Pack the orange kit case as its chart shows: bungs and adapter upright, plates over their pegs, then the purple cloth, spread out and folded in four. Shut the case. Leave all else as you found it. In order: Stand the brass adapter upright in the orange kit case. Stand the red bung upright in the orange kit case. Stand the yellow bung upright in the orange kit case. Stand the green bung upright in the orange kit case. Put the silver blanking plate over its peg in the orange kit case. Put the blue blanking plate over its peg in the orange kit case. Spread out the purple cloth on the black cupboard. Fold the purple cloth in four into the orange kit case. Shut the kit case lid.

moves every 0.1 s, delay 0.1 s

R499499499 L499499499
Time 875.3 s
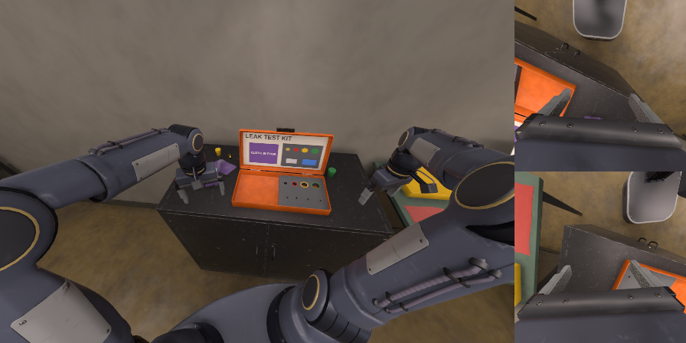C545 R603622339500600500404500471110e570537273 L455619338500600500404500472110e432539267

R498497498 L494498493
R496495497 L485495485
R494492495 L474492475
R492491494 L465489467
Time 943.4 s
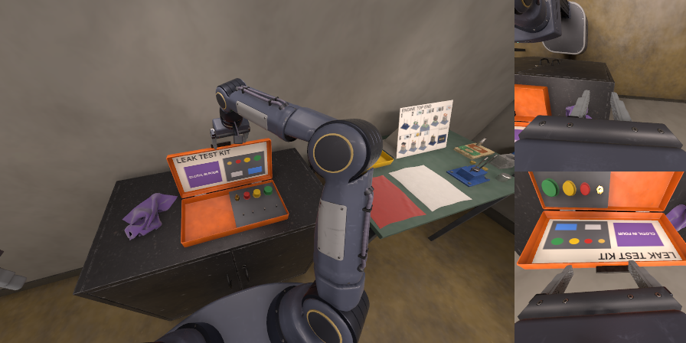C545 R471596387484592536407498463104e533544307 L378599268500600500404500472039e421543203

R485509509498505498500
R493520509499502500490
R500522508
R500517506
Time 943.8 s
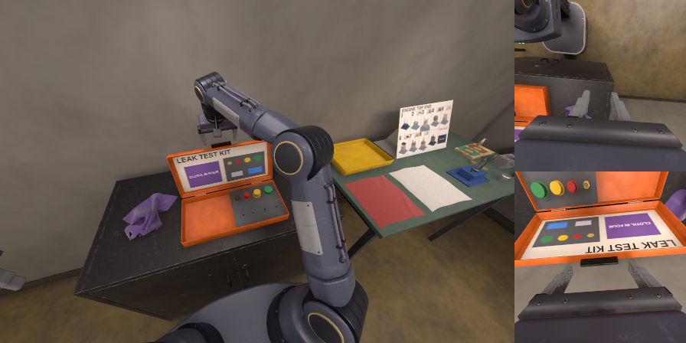C545 R463598390491594533404500471104e522551313 L379599268500600500404500472039e422543202

R500510503
hold
hold
hold
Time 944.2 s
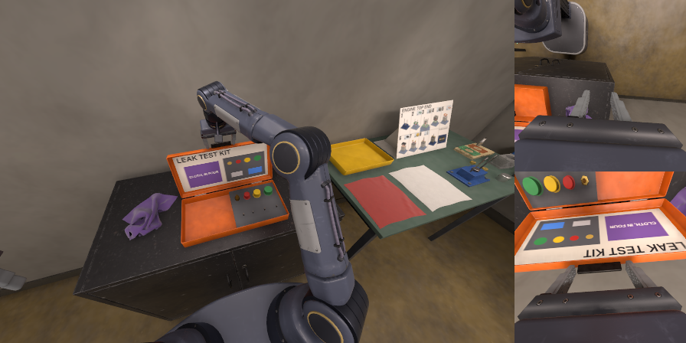C545 R463603392490594533404500471094e521552314 L379599268500600500404500472039e422543202

R501499500
hold
hold
hold
hold
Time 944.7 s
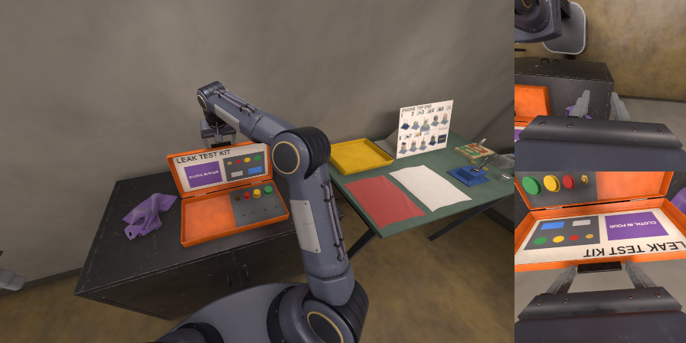C545 R463603392490594533404500471094e521552315 L379599268500600500404500472039e422543203

hold
R502499499
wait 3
R502500499500500500482
hold
R501499499
hold
hold
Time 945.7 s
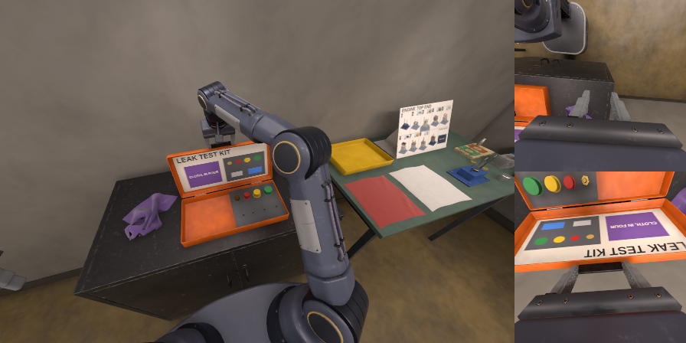C545 R463603392490594533404500471079e521552315 L379599268500600500404500472039e421543203

hold
R502498496
R504496489
R508494478
R511493468
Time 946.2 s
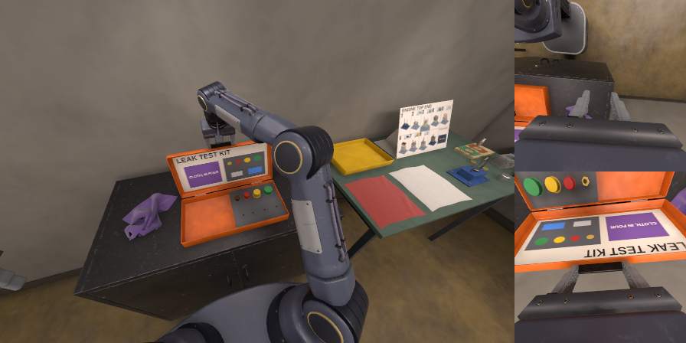C545 R463603392490594533404500471080e522551313 L379599268500600500404500472039e422543202

R513494461
R515497454
R516501450499500499500
R517507447
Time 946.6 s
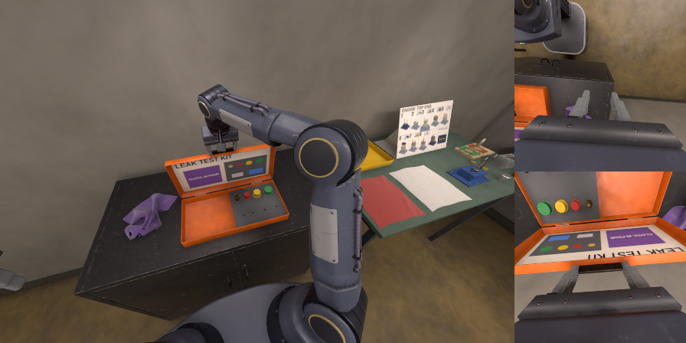C545 R468601376490594534404500471080e532542303 L379599268500600500404500472039e422543203

R517513447
R517519447499500499506
R516524450
R514528455
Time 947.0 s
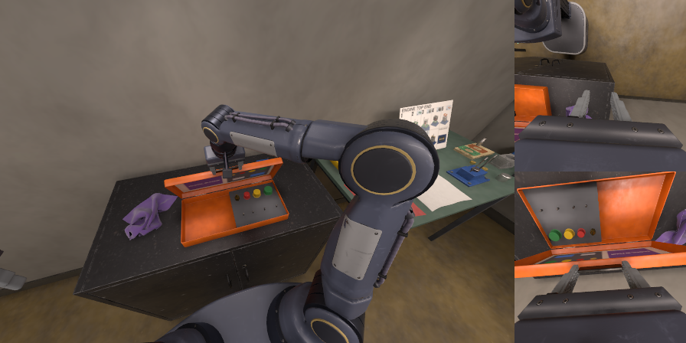C545 R474606355490594534404500471080e543536291 L378599268500600500404500472039e421543203

R513529461
R511528468
R509525475
R507520482
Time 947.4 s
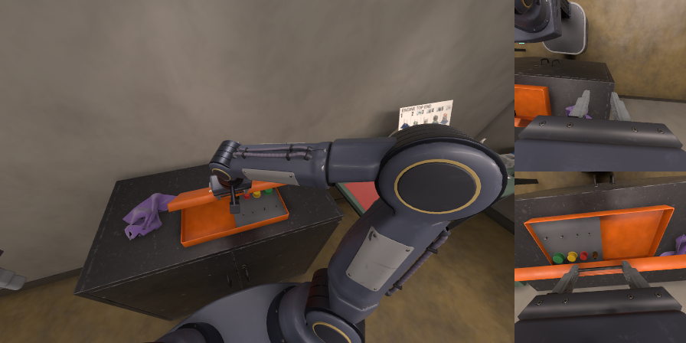C545 R479618339490594533404500471080e550535285 L378599268500600500404500472039e421543203

R505514488499500499500
hold
L504500504
L509503513
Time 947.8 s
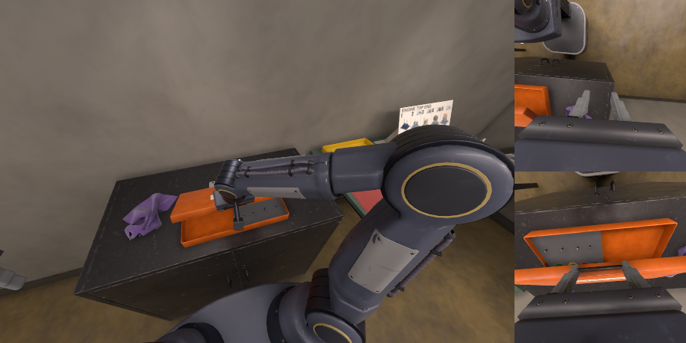C545 R481625333490594533404500471080e550535284 L378599268500600500404500472039e421543203

L516506524500501500504
L522509535
L525511541500501500507
L528512545
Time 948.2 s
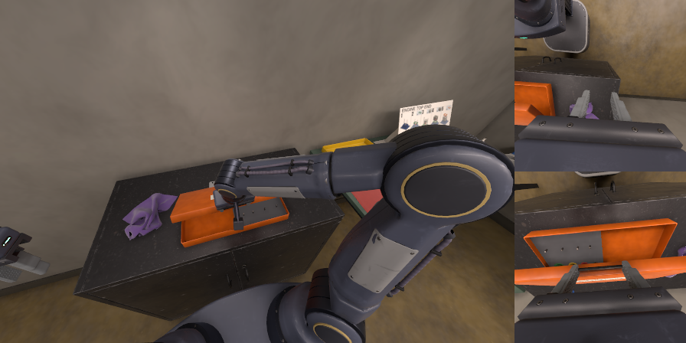C545 R481625334490594533404500471080e550535284 L384601277500600500404500472043e420541208

L528512545501501500504
L528512545501501500500
L527512545501501500503
L528512545500501500500
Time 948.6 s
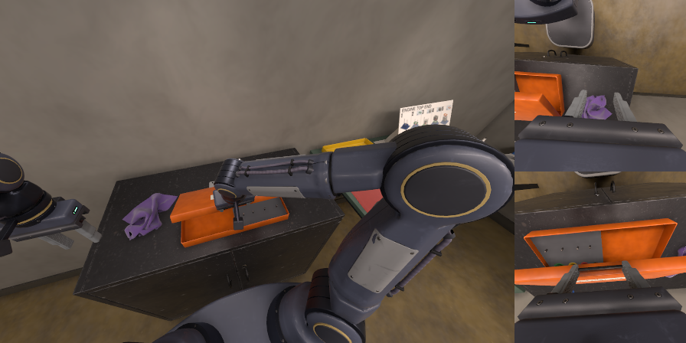C545 R481625333490594533404500471080e550535284 L394607296500600500404500474050e418538222

L528513545500501500503
L527514545501501500500
L526515544
L526516543501501500500
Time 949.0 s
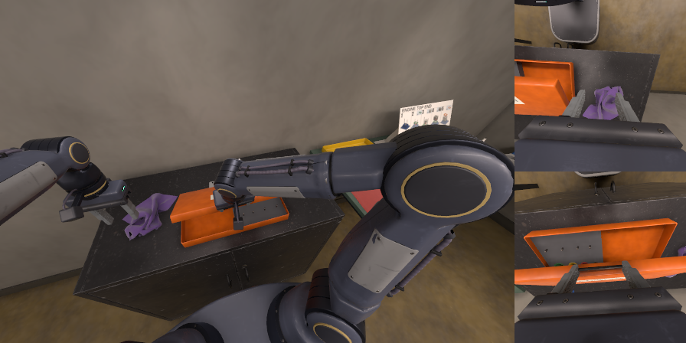C545 R481625333490594533404500471080e550535284 L405612315500600499403500475056e419536240

L526516542
L527517543501502500500
L527519544501502500503
L526520544
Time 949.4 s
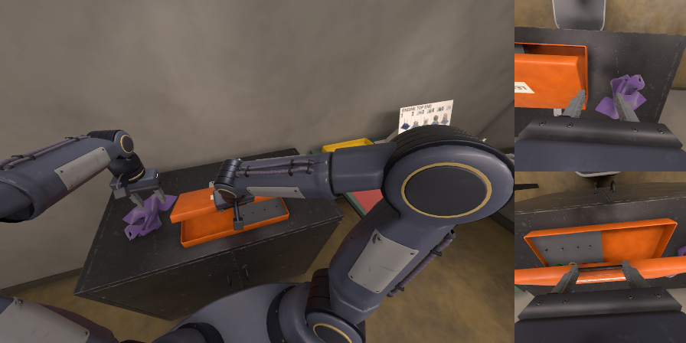C545 R481625333490594533404500471080e550535284 L416619333500600500403500476056e423539259

L525520542501501500500
L525521543
L525521543
L525521541500501500500
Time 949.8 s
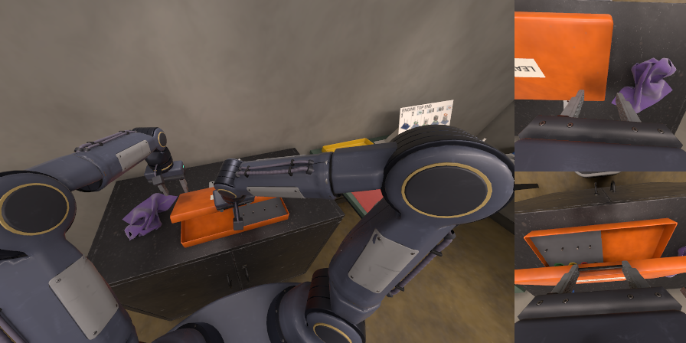C545 R481625333490594533404500471080e550535284 L426628352500600500402500478059e428545277

L526522542
L525522542501502501500
L524521540
L524521540501501500500
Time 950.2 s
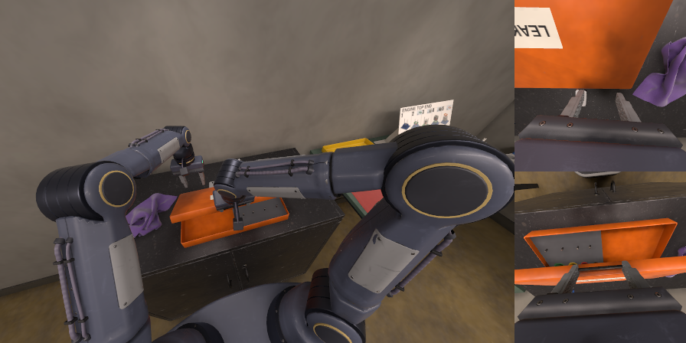C545 R481625333490594533404500471080e550535284 L436638369500600499402500479059e434557294

L521518534
L516513526501501500500
L510507516
L504503506
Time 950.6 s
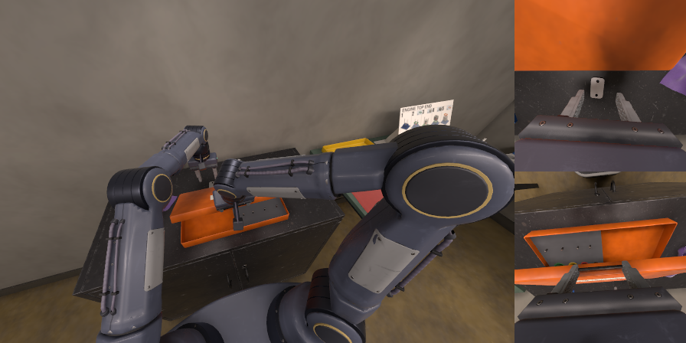C545 R481625333490594533404500471080e550535283 L445645384500600499402500480059e441572307

hold
L500499499
hold
L500499499
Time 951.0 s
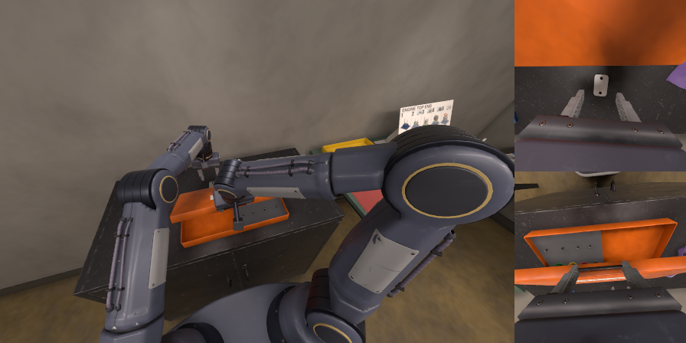C545 R481625333490594533404500471080e550535284 L446646386500600500402500481059e441574308

L500505499
L499516499
L499526500
L499530500
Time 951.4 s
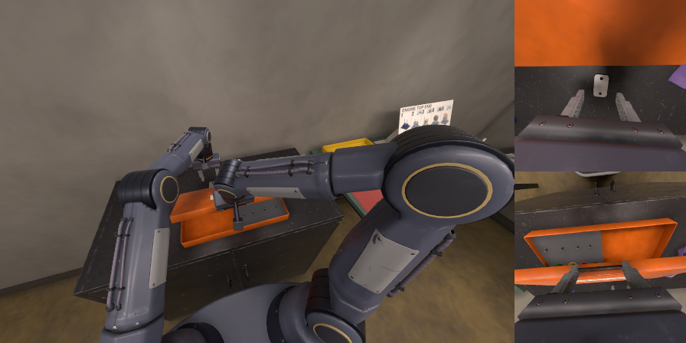C545 R481625333490594533404500471080e550535284 L446649386500600500402500481059e441575309

L499529499
L500523499
L500513499
L501506498
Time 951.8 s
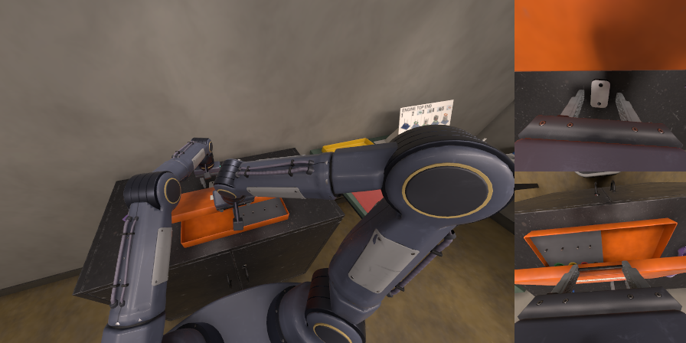C545 R481625333490594533404500471080e550535283 L445661386500600500402500481059e441579311

hold
L500499499
hold
L500499499500500500469
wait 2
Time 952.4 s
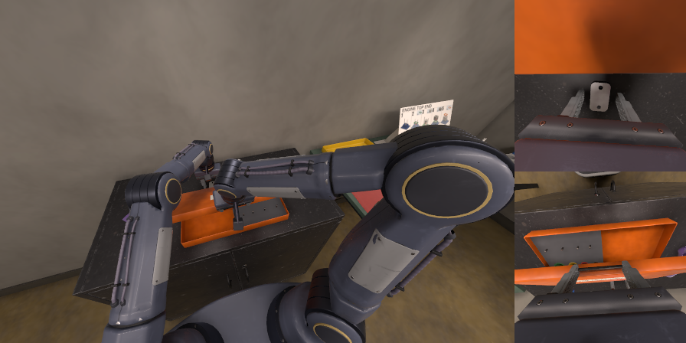C545 R481625333490594533404500471080e550535284 L445663386500600500402500481059e441580311

hold
hold
hold
hold
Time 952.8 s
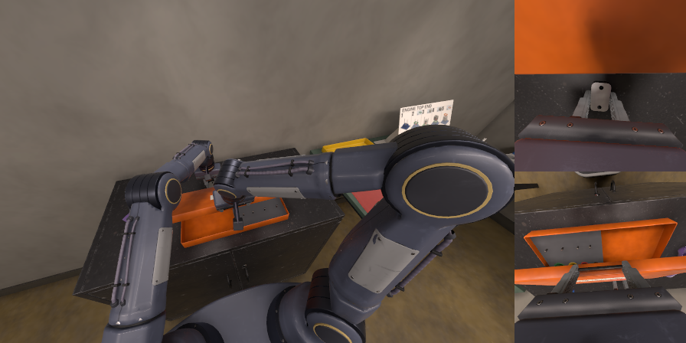C545 R481625333490594533404500471080e550535284 L445662386500600500402500481033e441580311

hold
L501494499
L501483499
L498471498500501500500
L493466496500503500500
L484465491500509500500
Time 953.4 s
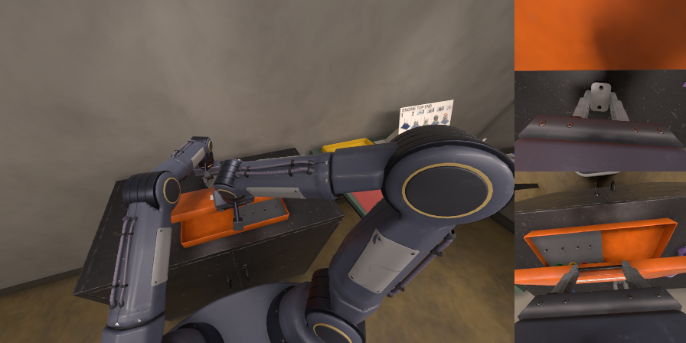C545 R481625333490594533404500471080e550535284 L445657386500600500402500481033e441577310

L472468485500518500500
L462471479500524500500
L459474476500526500500
L459476472500527500500
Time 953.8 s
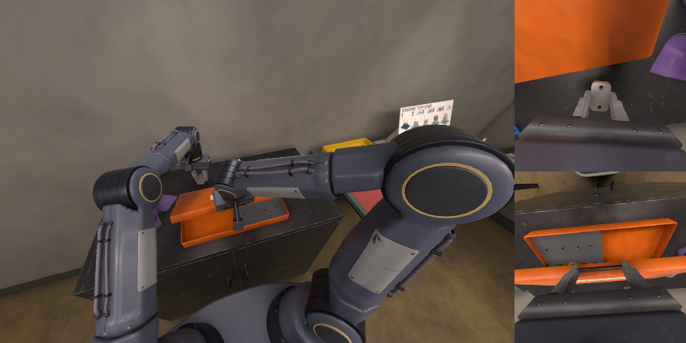C545 R481625333490594533404500471080e550535284 L434644381500600500400500503033e434568304

L462480468499527500500
R501496501 L464483462499527500500
R500490505 L468487458500527500500
R498482511 L470489454500527500500
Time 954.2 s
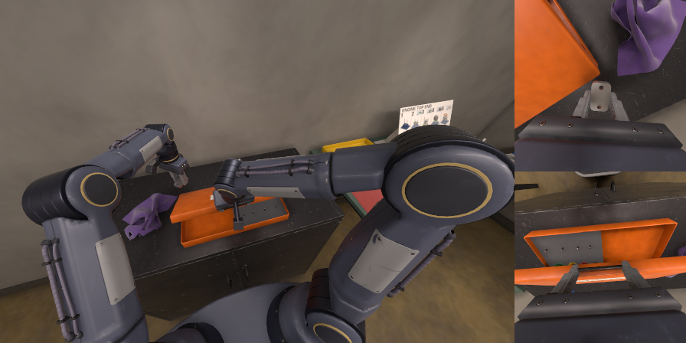C545 R481624333490594533404500471080e550535284 L418635368500600500409500541033e422558292

R495476518 L470490452500528500500
R493471526 L472492452499527500500
R491468534 L471492452500527500500
R489469540 L471492452500527500500
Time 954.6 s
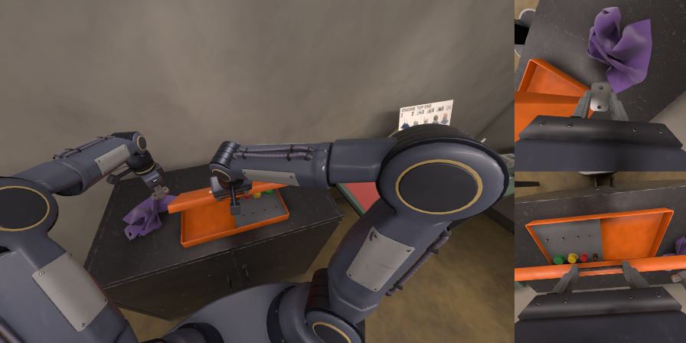C545 R479616340491594532404500471080e549535285 L406632349501600500431500573033e414549275

R487472546 L472491454500526500500
R485476551 L476492460499523501500
R485482554 L482494469499518500500
R485489553 L490496481499511500500
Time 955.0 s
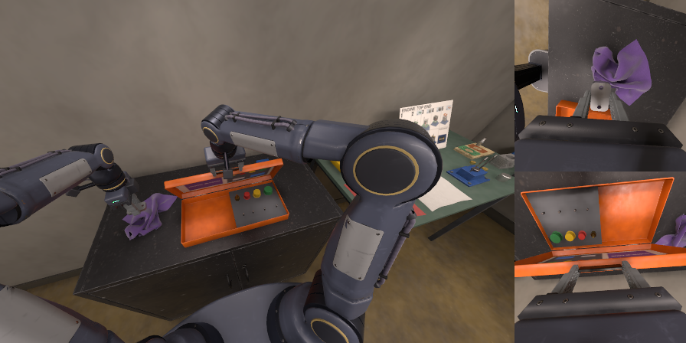C545 R473604359491594532405501470080e541537293 L394629331500600500462500592033e409544258

R486495551 L496498491
R487500547
R488504542
R490506535
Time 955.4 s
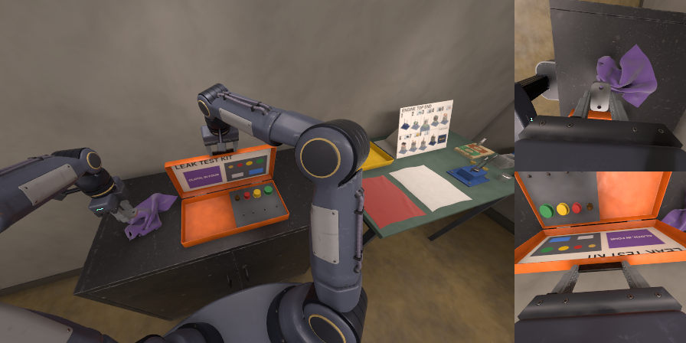C545 R467600379490594532404500471080e529544305 L392628326500600499471501596033e409543254

R493506526
R496505516
hold
R500501501
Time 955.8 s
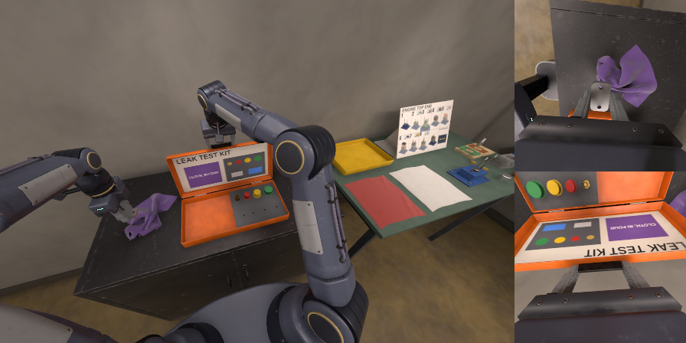C545 R464602391490594532404500471080e522551313 L392628326500600499471501596033e409543254

hold
hold
R501500499500500500510 L507500501
R501500499500500500518 L515501502
L523502503
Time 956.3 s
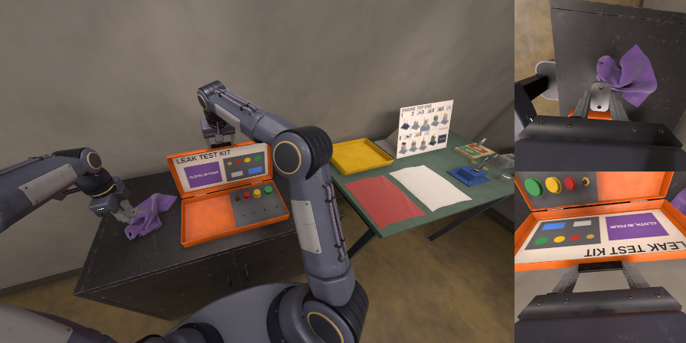C545 R463603391490594533404500471080e522551314 L392628326500600499471501596033e409543254

L528503504
L534504505
L537505506
L539505506
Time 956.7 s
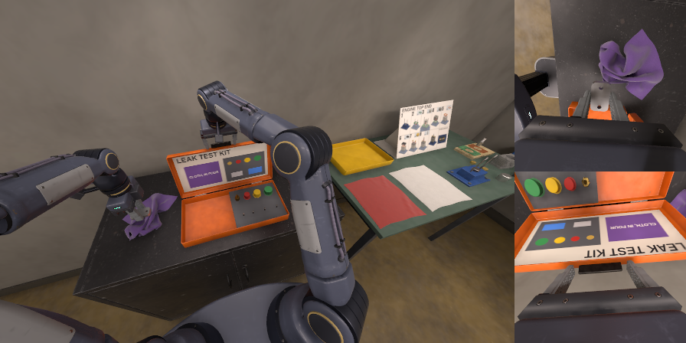C545 R463603391490594532404500471098e521551314 L403630328500600499471501596033e411542256

R501497498501500500504 L537505506
R502488495 L537505506
R505478491500500500500 L538505506
R513476486499500500500 L538505506
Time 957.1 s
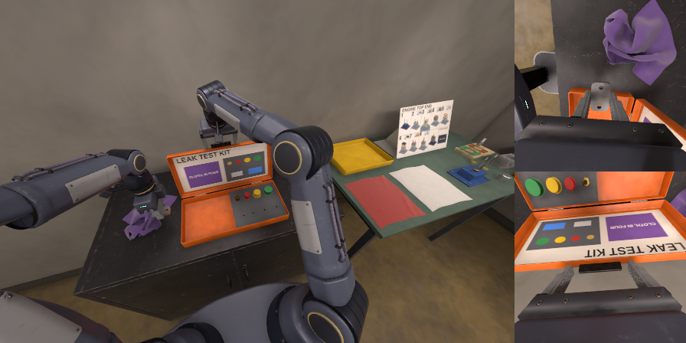C545 R464601391490594533404500471102e522551313 L418632331500600499471501596033e414542259

R522480482498500500500 L538505506e513500514
R536490477497500499500 L538505506
R547497474496500499503 L538505506
R554501471496501499500 L538505506
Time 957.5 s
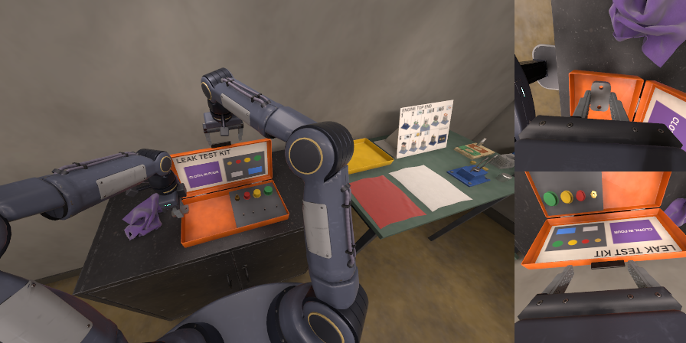C545 R472594384491595531404500471102e529545307 L433634334500600500471500596033e419542265

R553502471496501499500 L537504506501501500500
R553502471495500498500 L538505506
R553501471495500498500 L538505506
R552501472495500498500 L537505506
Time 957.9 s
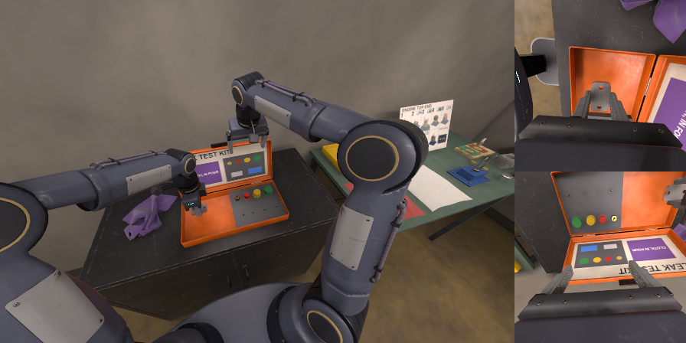C545 R493595373492596526404500471105e547538296 L449637337500600500472500596033e424543271

R552501472495500498500 L537505506
R553501471495500498500 L537505506
R552501471495500499500 L537505506
R551501471495501499500 L536505505
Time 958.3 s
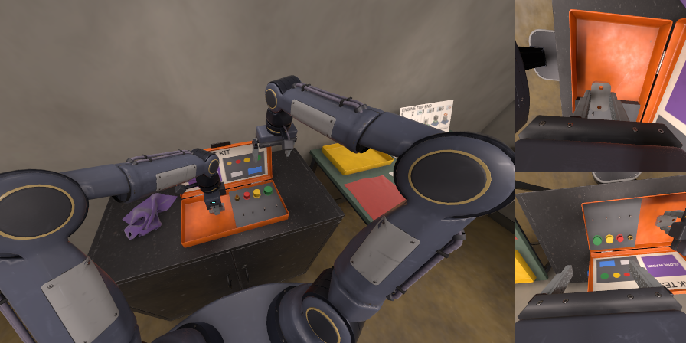C545 R515596362495598519404500471105e561536284 L464639340500600500472500596033e431545278

R552501471495501498500 L537505506
R552501471496500498500 L536505506
R551501472496500498500 L535506505
R551501472495500498500 L529507504
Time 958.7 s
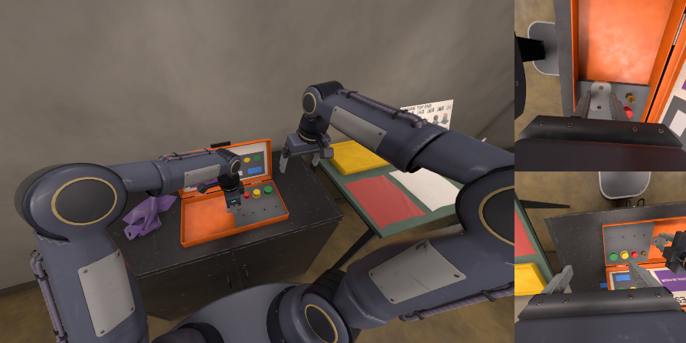C545 R536596350496599513404500472105e571537271 L479642343500600500472500596033e439548285

R550501472495500498500 L522507503
R551501471495500499500 L514508502
R551501471496500499500 L509508501
R549501472496500498500 L504509500
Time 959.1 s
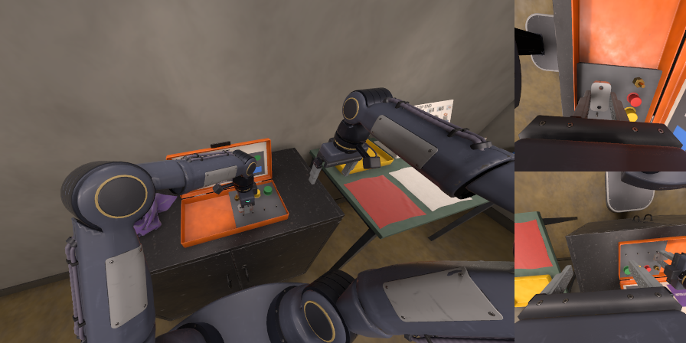C545 R558597339498600507404500472105e577540259 L489645345500600500472500596033e445551289

R546501474496501498500 L502510499
R538501479496501498500 L501511499
R525500486 L500509499
R512499492499500499500 L499506499
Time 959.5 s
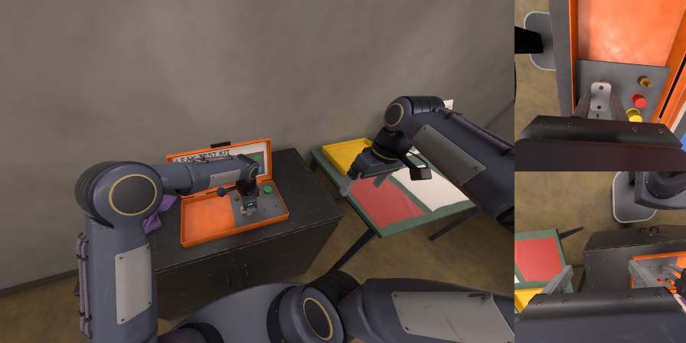C545 R577598329499600502404500472105e578542250 L491649345500600500472500596033e447553292

hold
hold
R499499499
hold
hold
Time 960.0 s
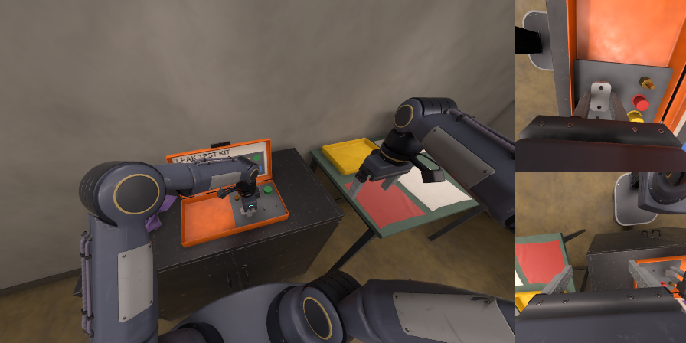C545 R580598327500600501404500472105e578542249 L491651345500600500472500596033e447554292

R498499499
L498499498
hold
R498499498 L499499499
hold
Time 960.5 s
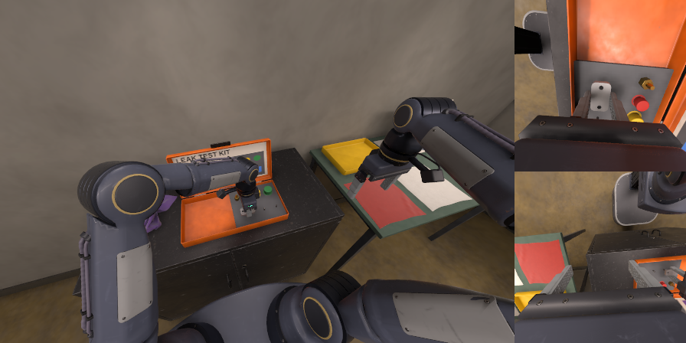C545 R580598328500600501404500472105e578542249 L490651345500600500472500596033e447554292

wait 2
L499500499
L499501500
L500503499
L500504499
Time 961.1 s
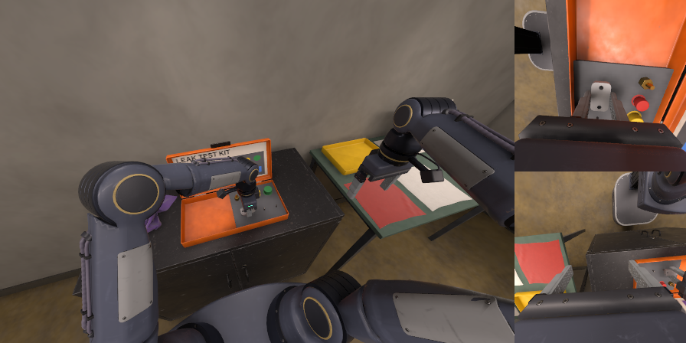C545 R579598327500600501404500472105e579542249 L490651345500600500472500596033e447554292

L499505499
L499505499
L499505499
L499504499
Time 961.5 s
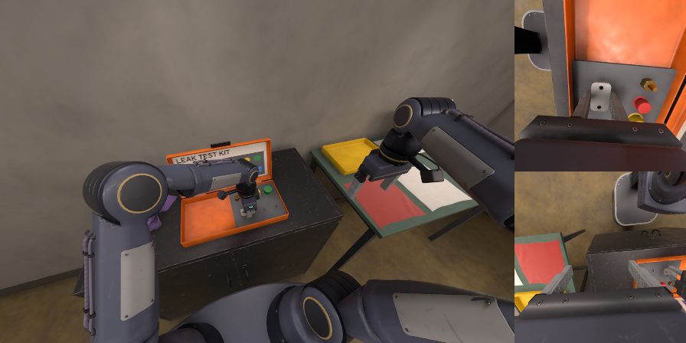C545 R579598327500600501404500472105e578542249 L491654345500600500472500596033e447555293

L499504499
L499504499
L499505499
L499504499
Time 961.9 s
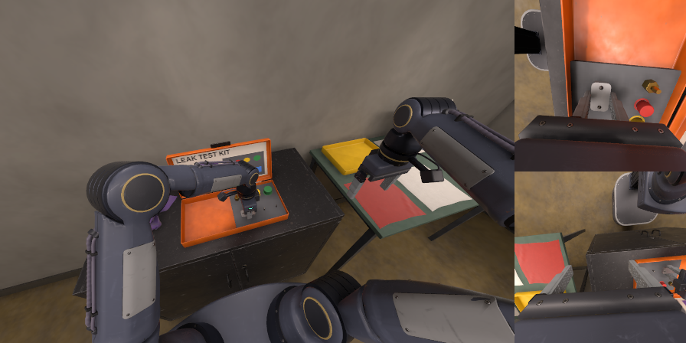C545 R579598328500600501404500472105e578542249 L491656345500600500472500596033e448555294

hold
hold
L499499499
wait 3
L499499499500500500510
L499499499500500500507
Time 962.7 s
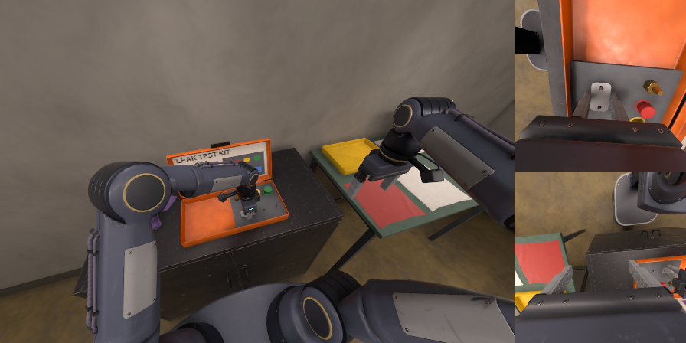C545 R579598328500600501404500472105e578542249 L490656345500600500472500596033e448556294

hold
hold
hold
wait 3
L500490499
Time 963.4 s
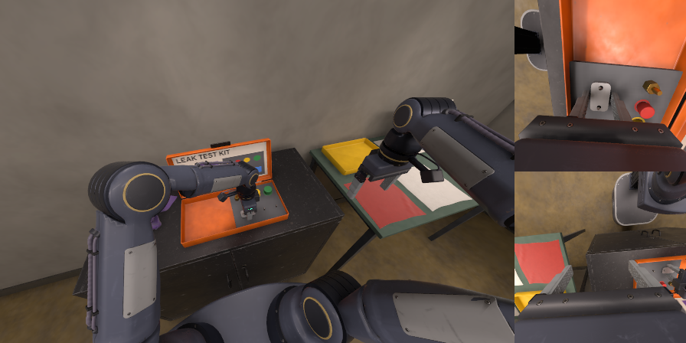C545 R579598327500600501404500472105e579542249 L490656345500600500472500596040e448556294

L499480499500500500508
L497473503501496500500
L494472509503490499524
L490468517504482498500
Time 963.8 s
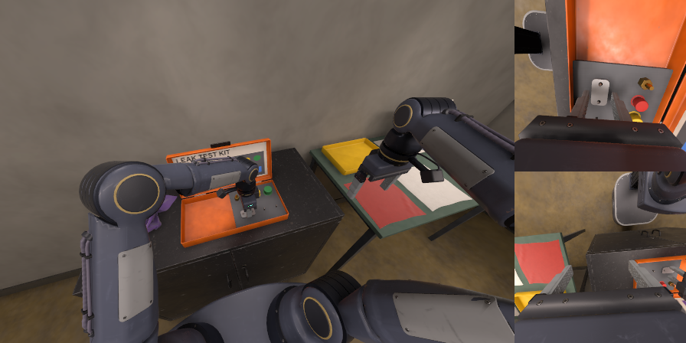C545 R579598327500600501404500472105e579542249 L490650346500600500470500595040e447553292

L486465523505476497539
L485465525506473497500
L484464526507472497526
L484464526506472497500
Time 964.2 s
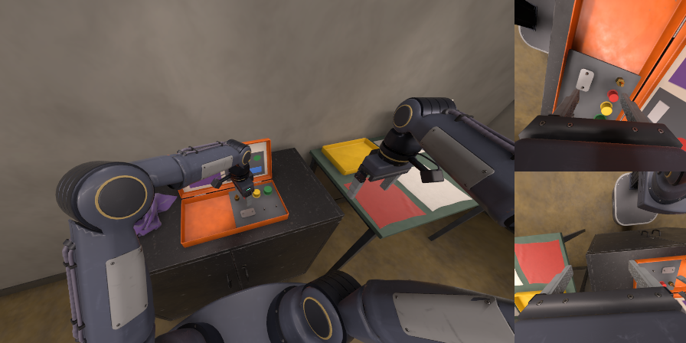C545 R580598328500600500404500472105e579542249 L485637355502600508442495581080e445550288

L483463527506472496510
L483466525506473496500
L483464526507473497500
L483464525507473497500
